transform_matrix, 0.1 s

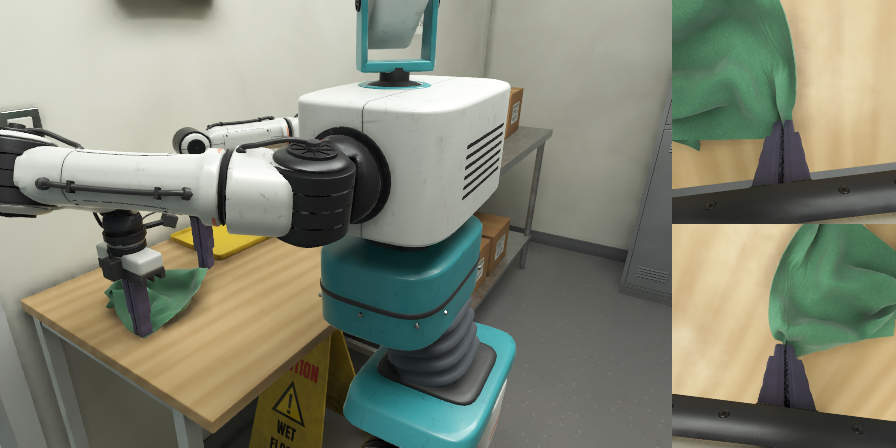R 506 -6 62, 0 0 -100, 96 26 0, 2. L 482 185 14, 0 0 -100, -100 5 0, 2. Base. Camera -230 632 536, 49 -78 -38, -85 -53 -1
right matrix: -0.263 0.965 0.003 0.506 0.965 0.263 -0.004 -0.006 -0.005 0.002 -1.000 0.062; gripper: 0.002
left matrix: -0.046 -0.999 0.003 0.482 -0.999 0.046 0.003 0.185 -0.003 -0.002 -1.000 0.014; gripper: 0.002
base: 0.000 0.000 0.000

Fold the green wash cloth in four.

right matrix: -0.242 0.970 0.003 0.505 0.970 0.242 -0.004 -0.008 -0.005 0.002 -1.000 0.066; gripper: 0.000
left matrix: -0.047 -0.999 -0.002 0.481 -0.999 0.047 0.004 0.185 -0.004 0.002 -1.000 0.021; gripper: 0.001
